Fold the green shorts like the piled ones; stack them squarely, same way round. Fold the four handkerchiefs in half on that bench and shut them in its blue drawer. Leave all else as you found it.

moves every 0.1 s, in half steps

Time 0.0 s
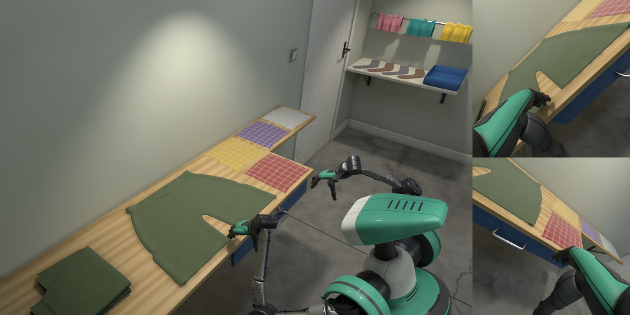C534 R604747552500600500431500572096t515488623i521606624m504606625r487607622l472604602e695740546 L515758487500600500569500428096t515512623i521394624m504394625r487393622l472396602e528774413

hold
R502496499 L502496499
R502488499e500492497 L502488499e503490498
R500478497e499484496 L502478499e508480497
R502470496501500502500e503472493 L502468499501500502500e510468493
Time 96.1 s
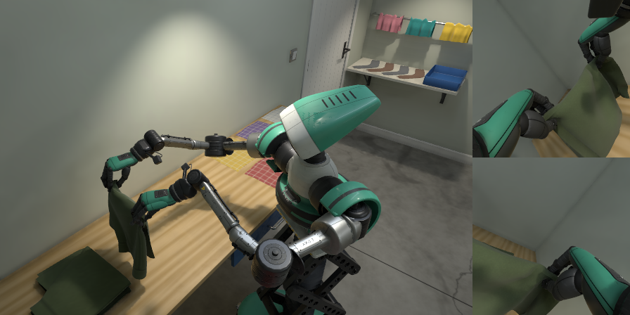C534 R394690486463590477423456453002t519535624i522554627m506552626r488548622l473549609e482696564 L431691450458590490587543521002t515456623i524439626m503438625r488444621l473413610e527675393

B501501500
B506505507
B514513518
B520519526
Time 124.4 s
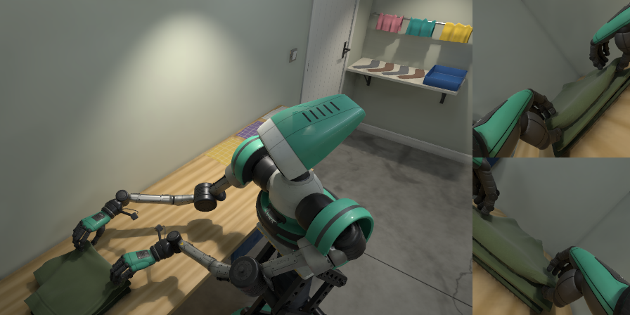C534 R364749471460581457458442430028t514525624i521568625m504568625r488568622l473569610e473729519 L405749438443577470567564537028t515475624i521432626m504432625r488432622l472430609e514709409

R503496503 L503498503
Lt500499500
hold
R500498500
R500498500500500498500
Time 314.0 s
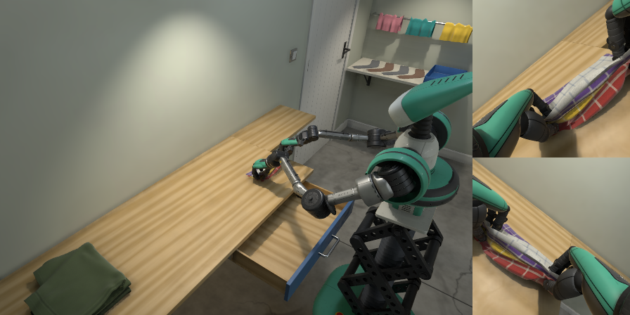C534 R568754633483598501416485553001t516536625i520553626m504552625r487548623l473549609e682719623 L538761600500600509572507431008t514465625i521449626m504436625r488450622l472448610e581717497

L500512497
L500512497t501496499
L499512498t501492498i500504499m500499500r500497500l500497500
Lt502481494i499510496m500502499
L499512498t504471488i499515493m500505498
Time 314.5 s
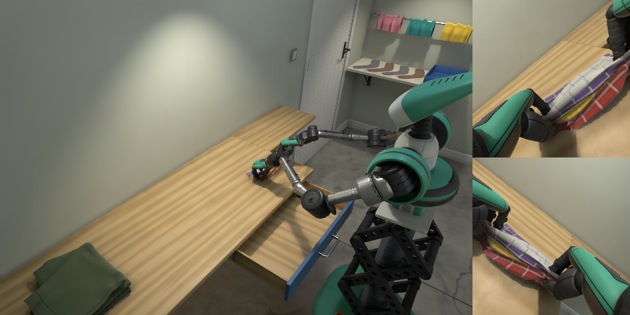C534 R568754633483598501416485553001t516536625i520553626m504552625r487548623l473549609e682719623 L538761601500600509572507431007t514465625i521449626m504437624r488450622l472448610e581717498

Lt504468486i498518492m500506498
L497512500
hold
Lm500503500
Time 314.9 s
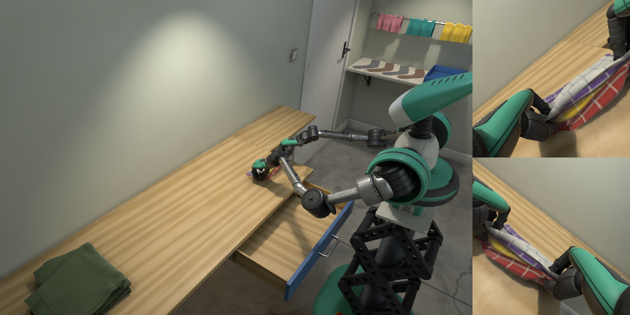C534 R568754633483598501416485553001t516536625i520553626m504552625r487548623l473549609e682719623 L538761601500600509573506432002t514462624i522449626m504441623r488449622l472447610e581717498

L498512501
hold
L498512501r500501500l500501500
Lt505470486m500502499
L498510501
hold
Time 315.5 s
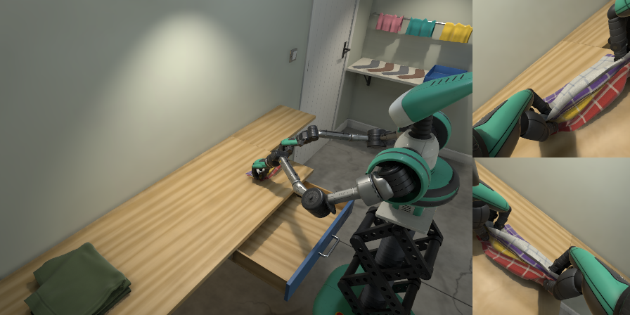C534 R568754633483598501416485553001t516536625i520553626m504552625r487548623l473549609e682719623 L538761601500600509573506432002t514462624i522449626m504442623r488450622l472448610e581717498

hold
L499510498
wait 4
L500502500500500500500
L502502499501500502500
L503498497503498503500
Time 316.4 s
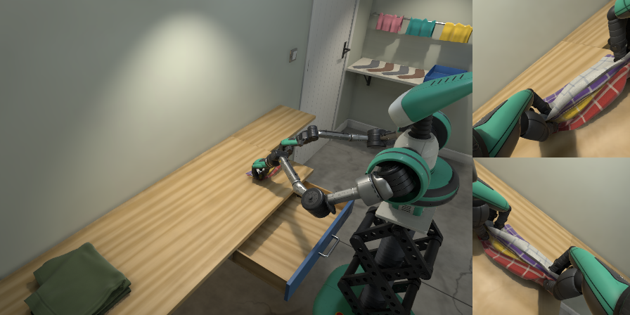C534 R568754633483598501416485553001t516536625i520553626m504552625r487548623l473549609e682719623 L538761601500600509573507432002t514462624i522448626m504442623r488450622l472448610e581717498

L503490495504498505500
L503482495505500503500
L505478496505500503500
L504478499505500503500
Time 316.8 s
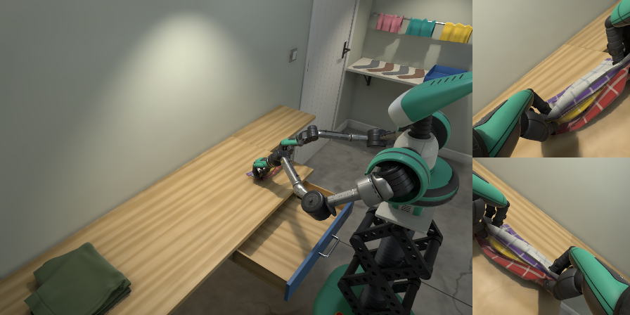C534 R568754633483598501416485553001t516536625i520553626m504552625r487548623l473549609e682719623 L538758600497599513573511432002t513462624i522448626m504441623r488450622l472448610e581718495

L503480497505500503500
L503484497
L502490499503500503500
L502494499501500502500
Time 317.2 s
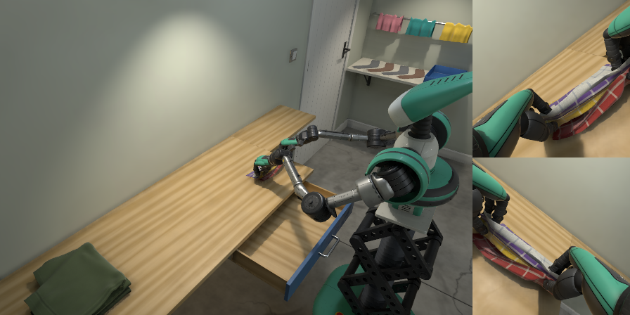C534 R568754633483598501416485553001t516536625i520553626m504552625r487548623l473549609e682719623 L539754600495599515573514433002t513461624i522448626m504441623r488450622l472448610e581718493

hold
hold
L500500500
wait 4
R500496500 L500500500501500502500
R500490500 L500500500504502502500
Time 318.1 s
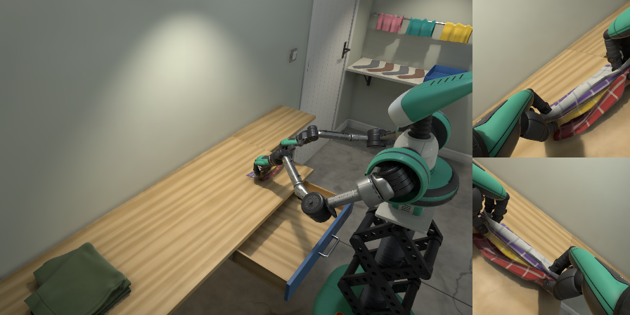C534 R568754633483598501416485553001t516536625i520553626m504552625r487549623l473549609e682719623 L539754600494599516573515433002t513461624i522448626m504441623r488450622l472448610e581718493

R499484498498498501500 L500502497504502502500
R499480498497496500500 L499502496507504502500
R499478498496496501500 L500502497508504504500
R497474497 L499504496509504505500
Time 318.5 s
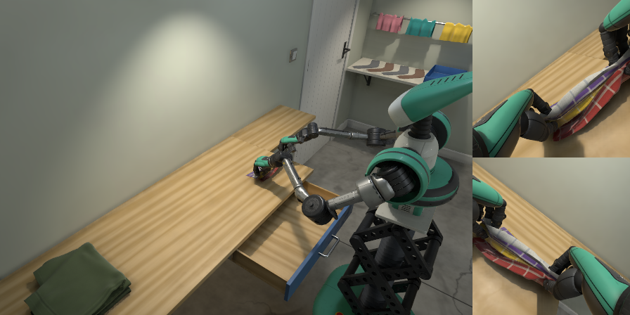C534 R567750633482598499416485551001t516536625i520553626m504552625r487548623l473549609e681718624 L539755600493598520571519432002t513461624i522448626m504441623r488450622l472448610e581719490

R497474497497496503500 L500504497509504505500
R497472497497496503500 L499504496509506505500t505471487
R499474498496496501500 L499502496508506504500
R499478498 L499504496507504505500
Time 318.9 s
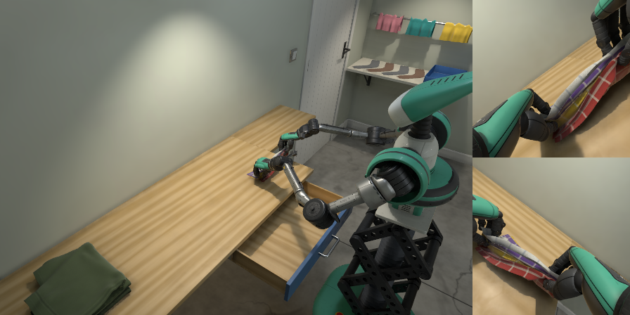C534 R567745632481598496414485550001t516536624i520553626m504552625r487548623l473549609e681716624 L538755599490596527567526431002t513461624i522448626m504441623r488450622l472448610e582721487

R500484500498498501500 L500502500505502503500
R500488500 L500502500504502502500
hold
L500500497i497520491
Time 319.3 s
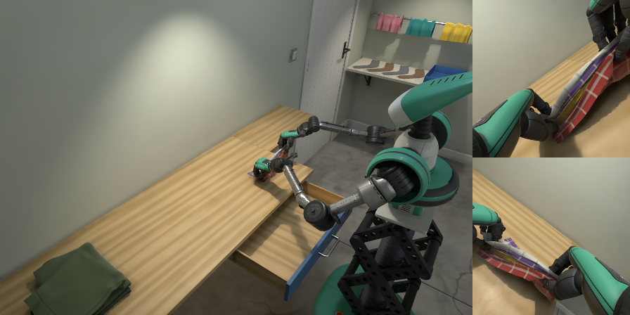C534 R566743632480598496414485549001t516536624i520553626m504552625r487548622l473549609e681716625 L538756599489595530566529431002t513461624i522448626m504441623r488450622l472448610e582722485

hold
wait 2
L502500499t504476489i498516493m500501499r499497500l499497500
L503498497501500502500t503495497i500497500m500492501r499488501l498488501
L505498496t502518501i499482501m500484502r500478501l500479501
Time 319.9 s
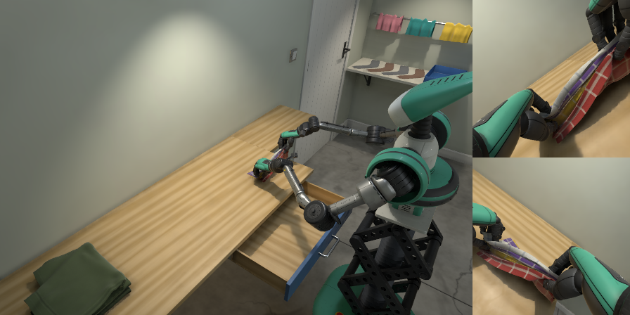C534 R566743632480598496414485549001t516536624i520553626m504552625r487548622l473549609e681716625 L539756599489595530566530431002t514460623i522446627m504439624r487446622l471444610e583722485

L506496498t501527501i499475499m500481502r500477500l500475500
L507496499t500528501i499477498r501485499l501483499
L508496501t500514500r500490499l501490499
L507496499501500502500t500504500r500494499l501495499
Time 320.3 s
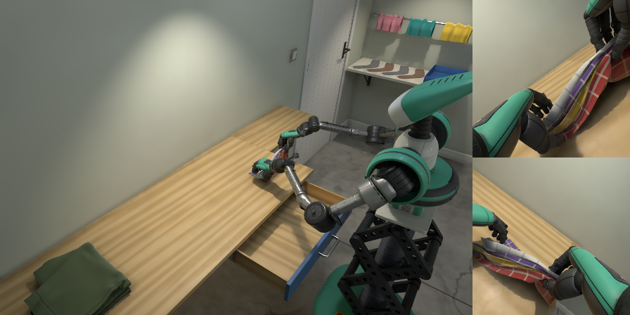C534 R566743632480598496414485549001t516536624i520553626m504552625r487548622l473549609e681716625 L540755599488595530566530431051t515487624i521420625m504420626r487423622l472420610e583722484

L506494501i500499500
L506496501
L507496499
L507496499
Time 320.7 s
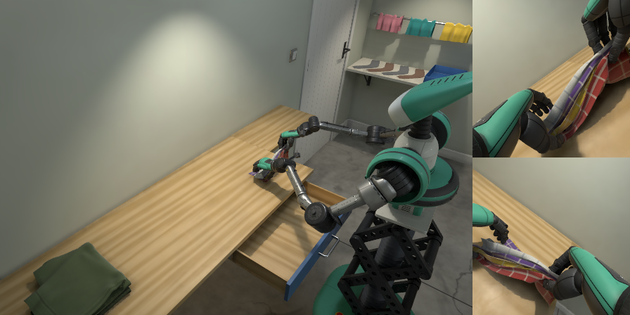C534 R566743632480598496414485549001t516536624i520553626m504552625r487548622l473549609e681716625 L541754599488594531566531431052t515487625i521419625m504420626r487419621l472417609e583723484

L506496498
L507496499501500502500
L507496499
L506496501
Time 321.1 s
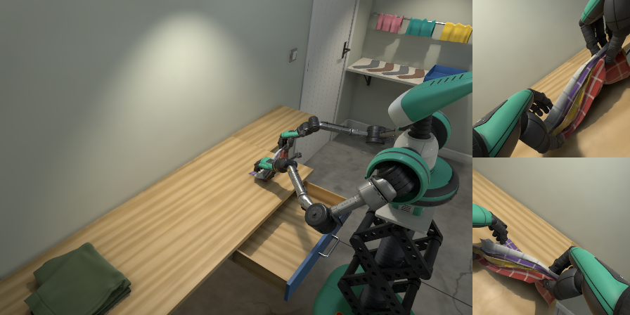C534 R566743632480598496414485549001t516536624i520553626m504552625r487548622l473549609e681716625 L542754599487594531565532431052t515487625i521419625m504420626r487419621l472417609e584723483

L506496501
L507496499
L507496499501500502500
L506500501503498503500
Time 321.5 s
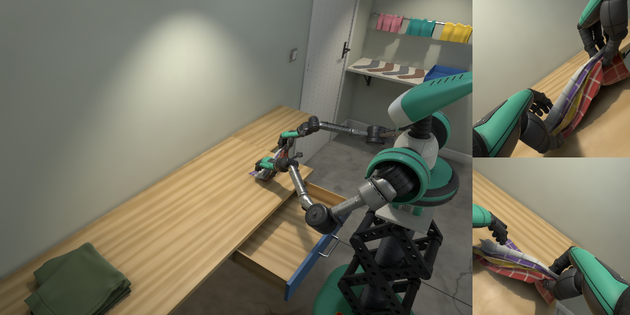C534 R566743632480598496414485549001t516536624i520553626m504552625r487548622l473549609e681716625 L543753599487594532565532431052t515487625i521419625m504420626r487419621l472417609e584723483

L505506503505498503500
L507510505507500505500
L507512505507500505500
L507512505508498506500
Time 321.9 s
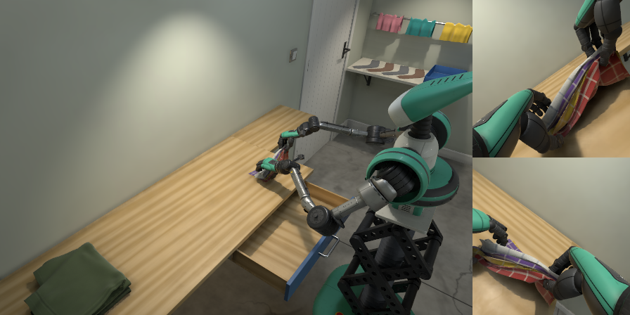C534 R566743632480598496414485549001t516536624i520553626m504552625r487548622l473549609e681716625 L544755600484592535565537433052t515487625i521419625m504420626r487419621l472417609e586726482

L508512504508498506500
L508510504505500506500
L507508505504500505500
hold
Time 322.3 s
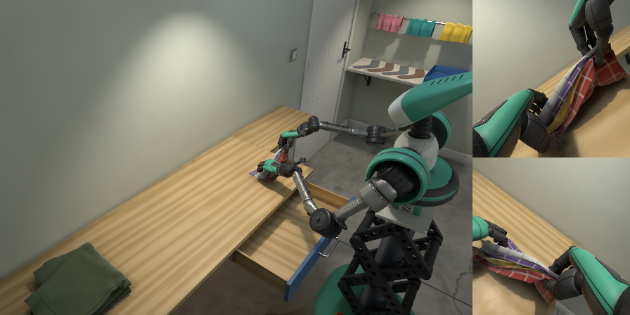C534 R566743632480598496414485549001t516536624i520553626m504552625r487548622l473549609e681716625 L546757601480590539564542436052t515487625i521419625m504420626r487419621l472417609e589728482

L501502502501500502500
hold
hold
hold
L504500505503496500500t500494500i500506501m500506500r500506500l500505500
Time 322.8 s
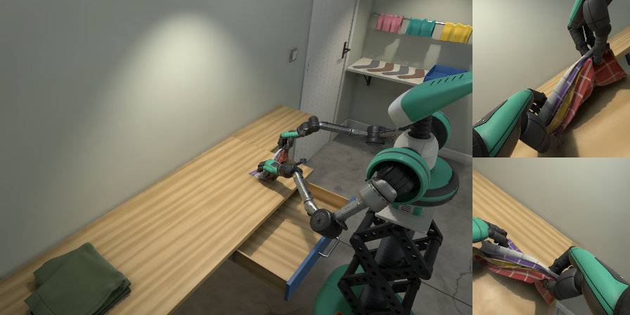C534 R566743632480598496414485549001t516536624i520553626m504552625r487548622l473549609e681716625 L546757601479589539563543436052t515487625i521419625m504420626r487419621l472417609e589729482

L509500511503490500500i500511501r500510500l500511500e510508512
L516500516503488503500i500505500m500506500r500505500l500505500e517514520
L517498517504486505500t500496500i500505500m500506500r500505500l500505500
L517502517504486505500t500496500
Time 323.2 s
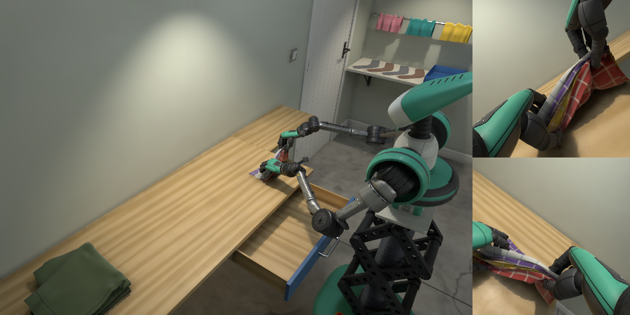C534 R566743632481598496414485549001t516536624i520553626m504552625r487548622l473549609e681716625 L548757604475588540567546442038t515481625i521427626m504427626r487427622l472425609e592731486

L511502517504488505500t500496500i500503500
L506502513t500493499i500505499m500503499r500506500l500507500
L498502510t500498500i500501500m500500499r501500500l500501500
L491502508i500499500m500499500r500499500l500499500
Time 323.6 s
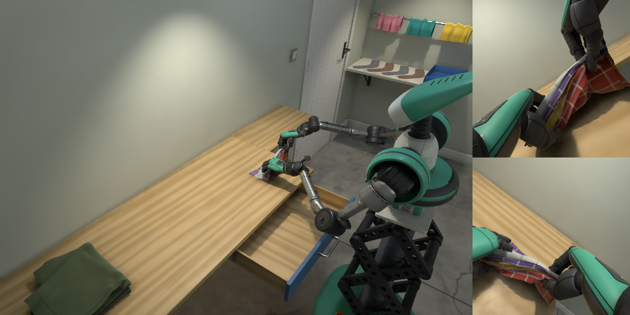C534 R566743632480598496414485549001t516536624i520553626m504552625r487548622l473549609e681716625 L549758607471587540570548446028t515475624i521432625m504431625r487432622l472431609e596733489

L488502507
L487500506
L485500504
L486500501
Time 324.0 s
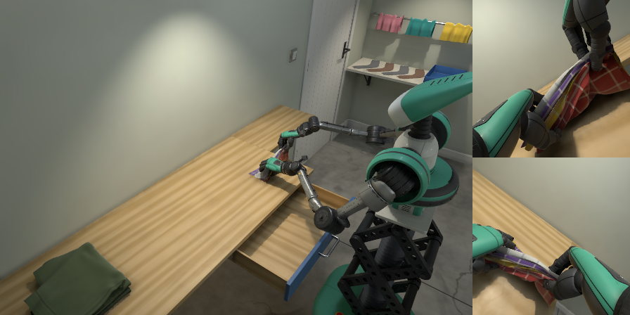C534 R566743632480598496414485549001t516536624i520553626m504552625r487548622l473549609e681716625 L546758608471587540570548446031t515476625i521430626m504430625r487430622l472428609e595733491

L486500499
L490500498
hold
hold
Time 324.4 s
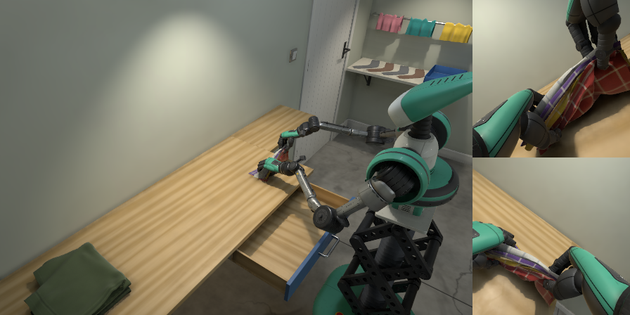C534 R566743632480598496414485549001t516536624i520553626m504552625r487548622l473549609e681716625 L544758608471587540570548446031t515476625i521430626m504430625r487430622l472428609e594732491

L504498499t500502500i500498500m500498500r500498500l500498500
L509496498t500508500i500493500m500493500r500492500l500492500
L513496497502500499500t500513500i500487500m500488500r500487500l500487500
L517496496t500515500i500486500m500486500r500486500l500486500
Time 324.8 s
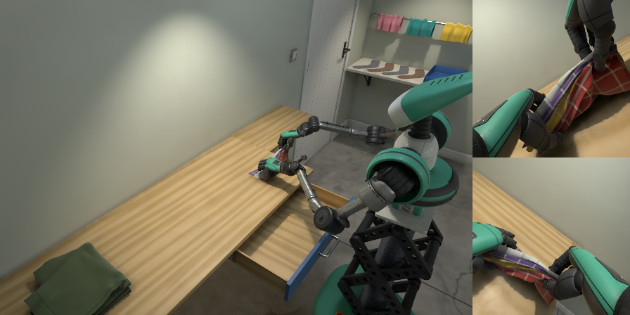C534 R566743632480598496414485549001t516536624i520553626m504552625r487548622l473549609e681716625 L546757607471587540570548447049t515485625i521420626m504420626r487420622l472417610e595732491

L520496499503500497500
L521498503502500496500t500508500
L521500513502500496500t500507500
L519498520503500497500t501506499
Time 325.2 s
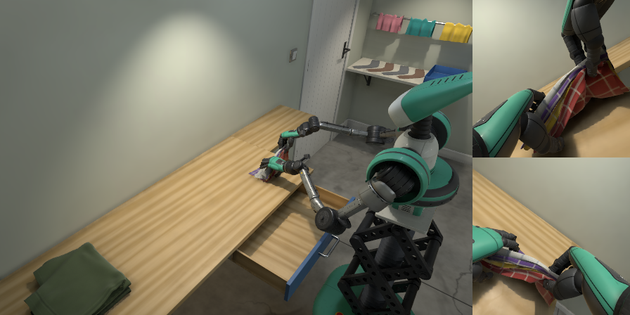C534 R566743632480598496414485549001t516536624i520553626m504552625r487548622l473549609e681716625 L550757609473587542571547447063t514492625i521414626m504413625r487413622l472411609e596734491

L515498524503500497500t501505499
L509498526503500497500t502504499
L499498527
L491498523
